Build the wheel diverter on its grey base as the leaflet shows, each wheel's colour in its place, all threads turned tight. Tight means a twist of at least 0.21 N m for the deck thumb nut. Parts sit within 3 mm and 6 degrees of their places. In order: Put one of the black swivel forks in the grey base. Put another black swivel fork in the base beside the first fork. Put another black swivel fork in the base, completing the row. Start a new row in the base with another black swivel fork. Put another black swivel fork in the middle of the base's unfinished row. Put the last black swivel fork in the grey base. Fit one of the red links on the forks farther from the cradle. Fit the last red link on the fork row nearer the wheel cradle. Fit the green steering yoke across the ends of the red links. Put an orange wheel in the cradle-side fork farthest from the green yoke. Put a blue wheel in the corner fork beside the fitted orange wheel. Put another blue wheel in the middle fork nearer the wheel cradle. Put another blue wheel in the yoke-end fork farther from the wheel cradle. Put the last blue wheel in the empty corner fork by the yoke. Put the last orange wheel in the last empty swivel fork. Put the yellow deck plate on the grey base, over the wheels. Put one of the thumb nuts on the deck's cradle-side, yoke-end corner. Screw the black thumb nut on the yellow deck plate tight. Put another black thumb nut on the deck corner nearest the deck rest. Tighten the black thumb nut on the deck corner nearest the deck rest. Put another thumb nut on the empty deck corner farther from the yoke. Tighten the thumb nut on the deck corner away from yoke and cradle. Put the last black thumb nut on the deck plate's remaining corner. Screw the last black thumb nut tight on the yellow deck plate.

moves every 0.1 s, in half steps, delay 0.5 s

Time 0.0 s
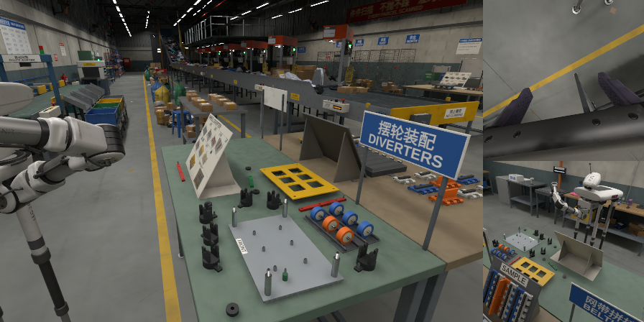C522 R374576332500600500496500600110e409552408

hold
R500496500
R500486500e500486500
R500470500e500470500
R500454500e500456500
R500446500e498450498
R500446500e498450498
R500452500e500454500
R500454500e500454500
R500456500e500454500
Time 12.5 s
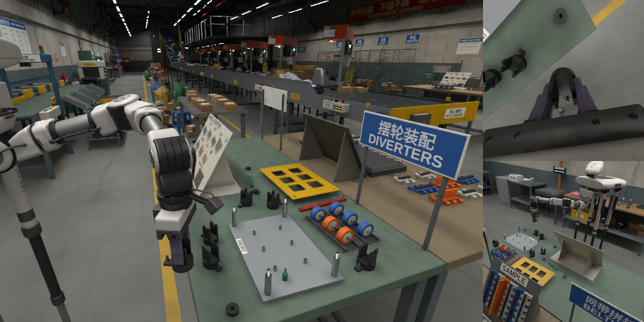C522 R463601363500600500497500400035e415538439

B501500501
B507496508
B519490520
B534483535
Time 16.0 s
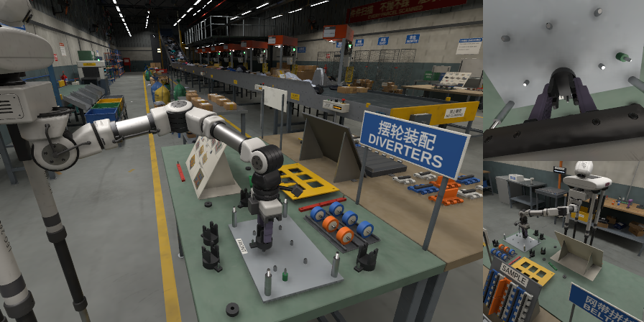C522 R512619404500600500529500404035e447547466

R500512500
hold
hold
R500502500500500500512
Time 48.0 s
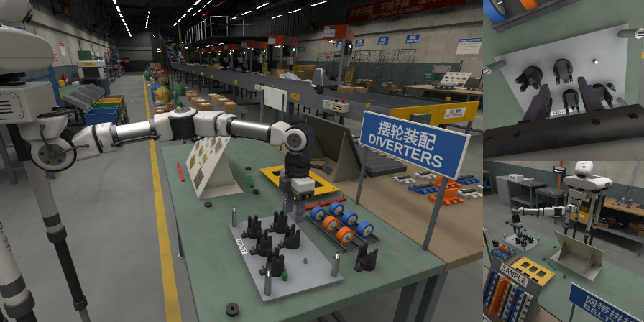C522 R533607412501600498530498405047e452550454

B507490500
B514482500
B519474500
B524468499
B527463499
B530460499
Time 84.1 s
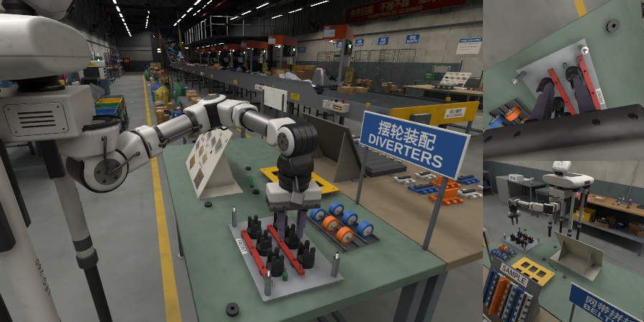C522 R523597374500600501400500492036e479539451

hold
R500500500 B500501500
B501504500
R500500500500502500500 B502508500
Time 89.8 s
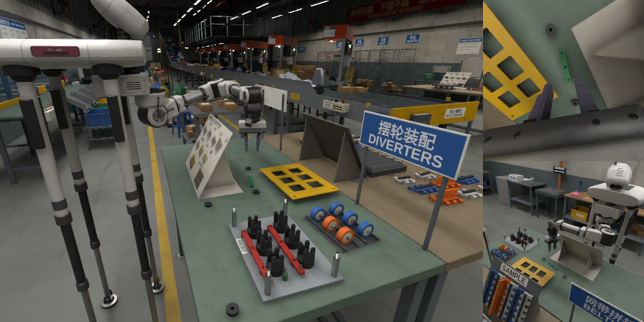C522 R507595521500600500400500497036e466539601

R502526498
R500510498
hold
R500500500
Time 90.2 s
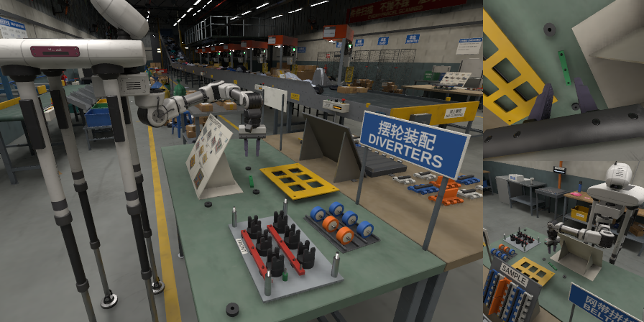C522 R507603520500600501400500497036e467543601

hold
Re498484498
Re493454493
Re491434487
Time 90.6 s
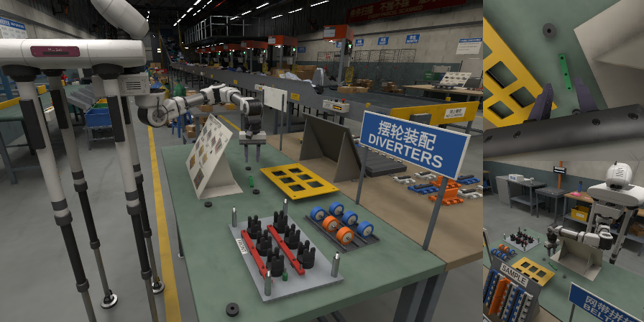C522 R507607520500600500400500496036e468544601

Re488430483
Re488430479
R500500502e486432477
Re490450481
hold
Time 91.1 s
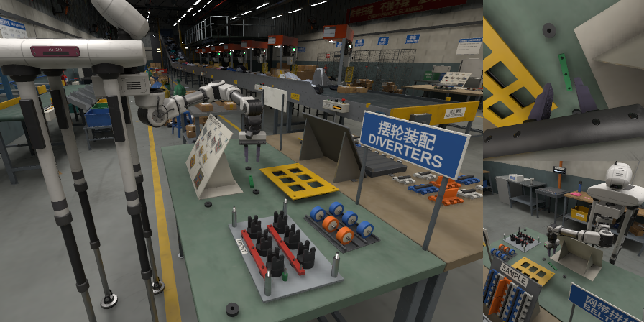C522 R507607520500600500400500496036e467537599

hold
hold
R500524500e511536509
R500548500e520574518
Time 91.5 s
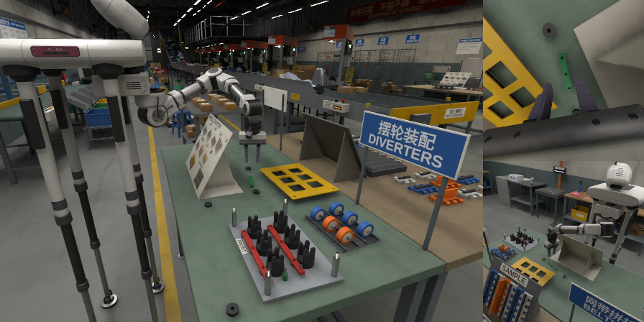C522 R507607520500600500400500496036e464524595

R500564500e522586518
R502562500502500498500e517562508
R500550498
R498536498
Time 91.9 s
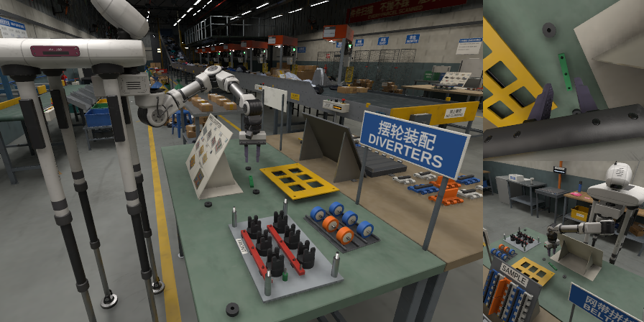C522 R507610520500600500400500496036e465526595

R500520500
hold
hold
hold
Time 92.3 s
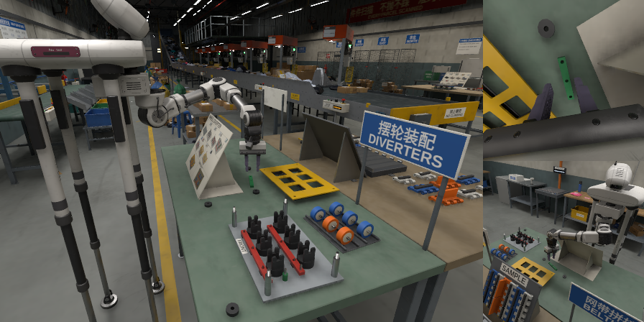C522 R508620520500600500400500496036e468539598

R498516498
R496536498498500500500
R496548498
R496546500
R498538500
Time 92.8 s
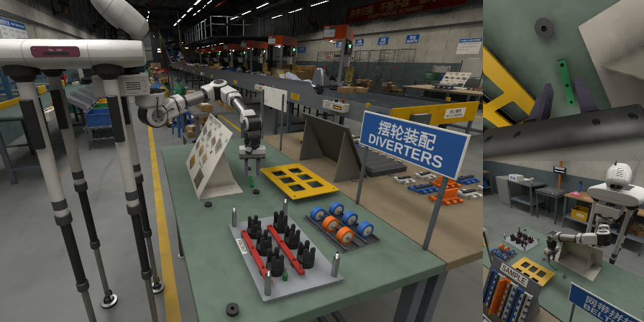C522 R508623520500600500400501496036e469540597

R498528500500500502464
R500514500
hold
hold
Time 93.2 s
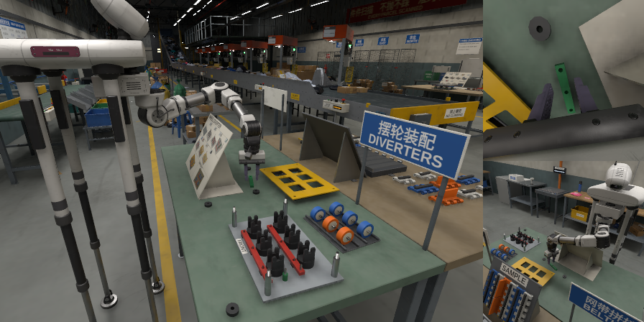C522 R507631520500600500400500496036e470544597

hold
hold
hold
hold
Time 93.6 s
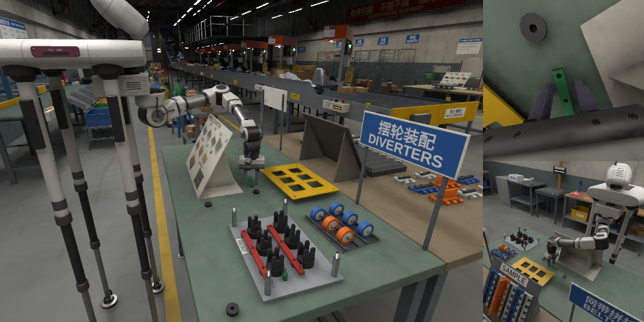C522 R507634520499600500400499496026e471546597

R500472500
R500444500
R502416500
R500408500
R502414500
R500428500
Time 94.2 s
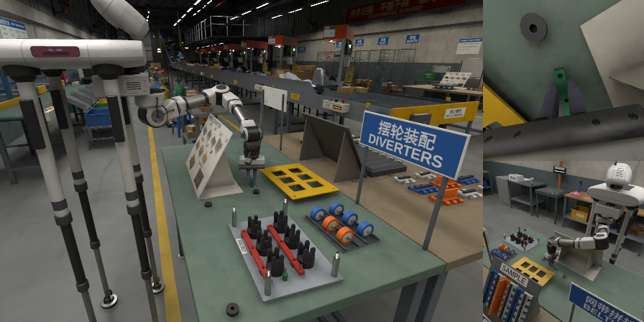C522 R507634519499600500400499496015e471546597

R500446502500500500500
R500462500
R500480500
hold
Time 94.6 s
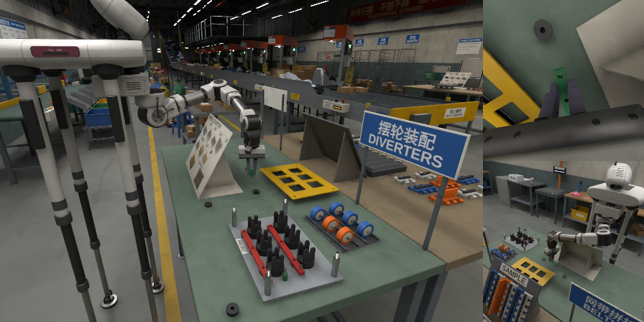C522 R507616519500600500400500496015e467537598

hold
hold
B500499500
B500497500
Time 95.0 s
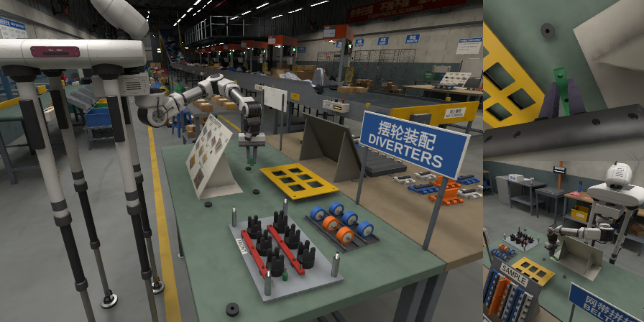C522 R507608520500600500400500497015e466533598

B499494500
B498490500
B498486500
B498483500
B497480500
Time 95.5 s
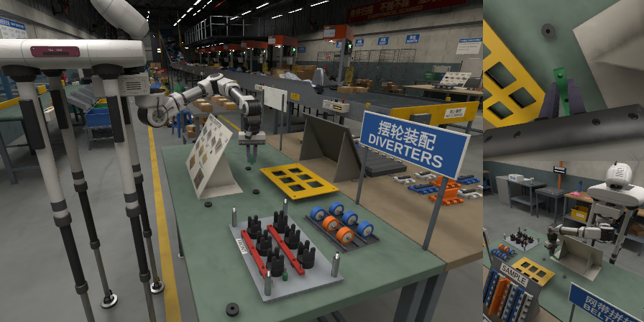C522 R507607519500600500400500497015e466533598

B496477499
B496474499
B496471499
B496468500
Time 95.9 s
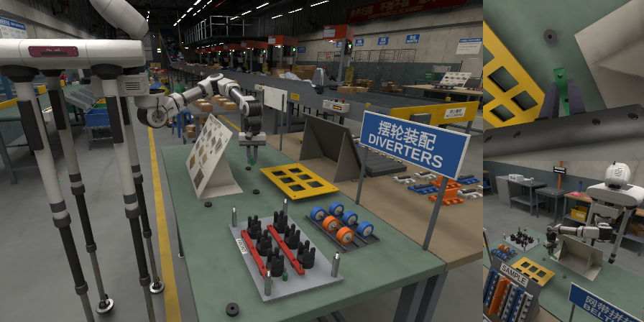C522 R507607515500600500400500497015e467533593

B495465500
B494463500
B494461500
B494459499
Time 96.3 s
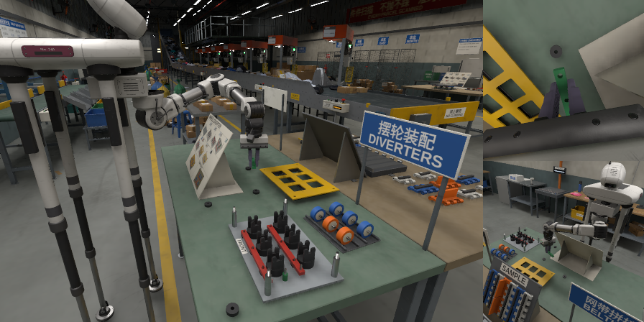C522 R509607505500600500400500497015e468533582

B494457499
B493456499
B493454500
B493453500
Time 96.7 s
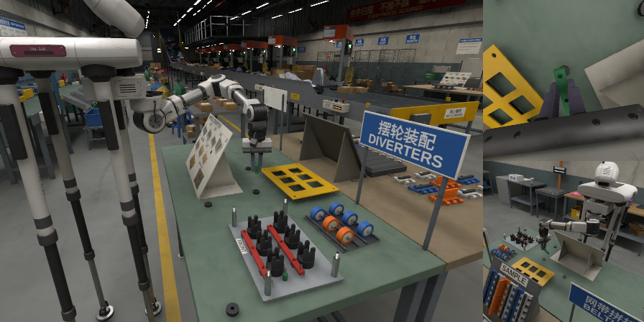C522 R511607491500600500400500497015e471533568

B493452500
B493452499
B493452499
B493451499
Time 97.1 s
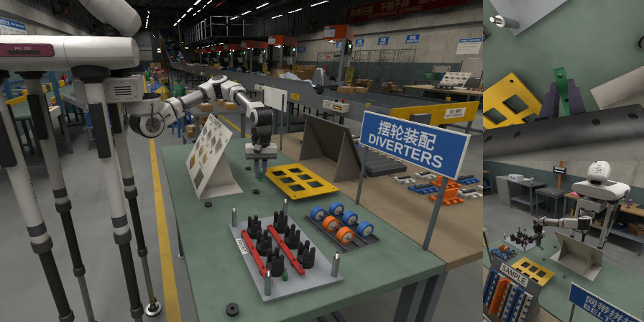C522 R514607471500600500400500497015e473533550

B493451500
B493452500
B493453499
B493454499
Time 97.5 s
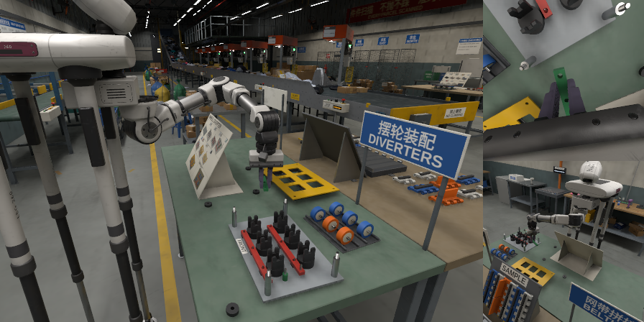C522 R517607453500600500400500497015e477533530

B493454499
B494456500
B494457500
B494460500
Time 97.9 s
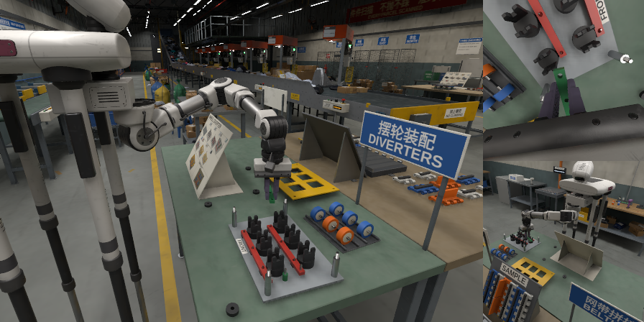C522 R520607431500600500400500497015e480533510

B494462499
B495464499
B495466499
B495469500
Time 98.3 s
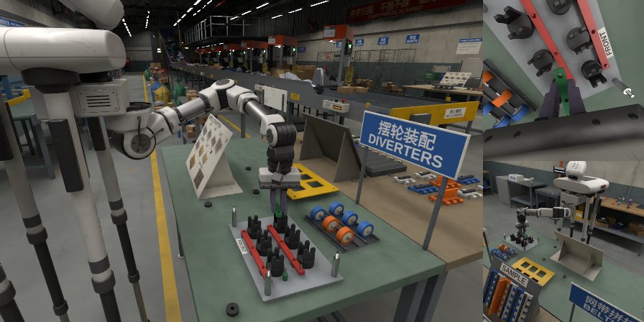C522 R523607413500600500400500497015e483533492

B496472500
B497475500
B497478500
B497481500
